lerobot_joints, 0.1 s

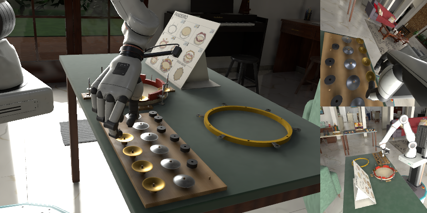R joints 36 17 129 -59 68 125, 277 -322 42, 0 0 -100, -87 -49 0, 28, tips 23 32 155, 24 101 156, 9 62 105, -14 57 94, -30 55 85. Torso joints 489. Base. Camera -146 -936 426, 61 69 -38, 76 -64 6
{"j1.pos": 36.4, "j2.pos": 17.4, "j3.pos": 129.4, "j4.pos": -59.2, "j5.pos": 67.7, "j6.pos": 125.1, "grip.pos": 20, "thumb_x.pos": 23.0, "thumb_y.pos": 32.1, "thumb_z.pos": 154.6, "index_x.pos": 23.5, "index_y.pos": 100.6, "index_z.pos": 156.4, "middle_x.pos": 8.7, "middle_y.pos": 61.8, "middle_z.pos": 105.3, "ring_x.pos": -13.9, "ring_y.pos": 56.8, "ring_z.pos": 94.1, "little_x.pos": -30.2, "little_y.pos": 55.3, "little_z.pos": 84.6, "t1.pos": 489.0, "forward.pos": 0.0, "left.pos": 0.0, "turn_left.pos": 0.0}

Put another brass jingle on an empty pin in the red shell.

{"j1.pos": 36.4, "j2.pos": 18.1, "j3.pos": 129.5, "j4.pos": -59.3, "j5.pos": 67.0, "j6.pos": 125.9, "grip.pos": 20, "thumb_x.pos": 22.9, "thumb_y.pos": 32.2, "thumb_z.pos": 154.6, "index_x.pos": 23.3, "index_y.pos": 100.3, "index_z.pos": 156.3, "middle_x.pos": 8.7, "middle_y.pos": 61.9, "middle_z.pos": 104.7, "ring_x.pos": -14.0, "ring_y.pos": 56.8, "ring_z.pos": 94.1, "little_x.pos": -30.2, "little_y.pos": 55.8, "little_z.pos": 84.1, "t1.pos": 489.0, "forward.pos": 0.1, "left.pos": -0.1, "turn_left.pos": 0.0}
